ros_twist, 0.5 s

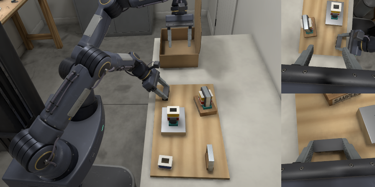R 443 272 40, 66 -4 -75, -7 -100 0, 65. L 507 327 266, 3 -47 -88, -100 -5 0, 68. Camera 534 -593 850, -18 71 -68, 98 14 -11

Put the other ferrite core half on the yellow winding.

right_twist: {linear: {x: 0.000, y: -0.014, z: 0.125}, angular: {x: 0.00, y: 0.00, z: 0.01}}
right_gripper: {position: 0.051}
left_twist: {linear: {x: 0.000, y: 0.000, z: 0.000}, angular: {x: 0.00, y: 0.00, z: 0.00}}
left_gripper: {position: 0.068}
